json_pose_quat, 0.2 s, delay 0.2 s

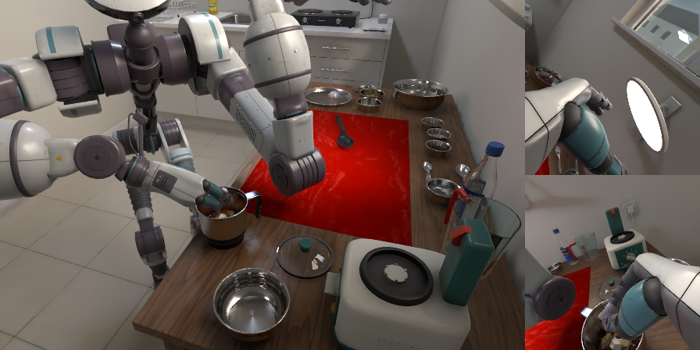R 566 55 143, -26 70 -67, 93 36 0, 4, tips 21 40 153, 24 75 155, 9 55 87. L 530 453 513, 85 48 -23, 49 -87 0, 119, tips 21 13 152, 30 -130 154, 6 -130 154. Camera 1158 -114 595, -75 35 -55, 43 90 -2
{"right": {"position": [0.566, 0.055, 0.143], "rotation": [0.336, -0.518, -0.752, -0.232], "gripper": 0.004, "thumb": [0.021, 0.040, 0.153], "index": [0.024, 0.075, 0.155], "middle": [0.009, 0.055, 0.087]}, "left": {"position": [0.530, 0.453, 0.513], "rotation": [0.157, -0.759, -0.198, -0.600], "gripper": 0.119, "thumb": [0.021, 0.013, 0.152], "index": [0.030, -0.130, 0.154], "middle": [0.006, -0.130, 0.154]}}

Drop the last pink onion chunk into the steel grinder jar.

{"right": {"position": [0.563, 0.054, 0.140], "rotation": [0.337, -0.517, -0.753, -0.230], "gripper": 0.000, "thumb": [0.021, 0.043, 0.153], "index": [0.024, 0.073, 0.154]}}
